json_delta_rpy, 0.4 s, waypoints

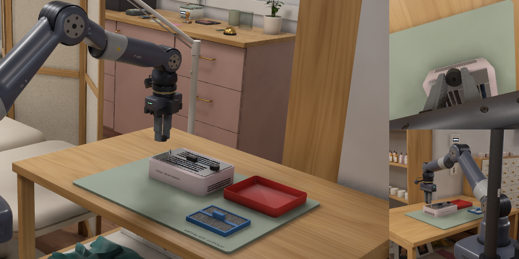R 664 -12 108, 1 0 -100, 99 16 1, 24. Camera -476 -1352 688, 65 69 -30, 74 -67 6

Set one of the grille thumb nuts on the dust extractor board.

{"arm": {"position": {"x": -3.5, "y": 22.4, "z": -19.9}, "rotation": {"roll": 0.2, "pitch": 0.5, "yaw": -44.8}, "grip": 0.00}}
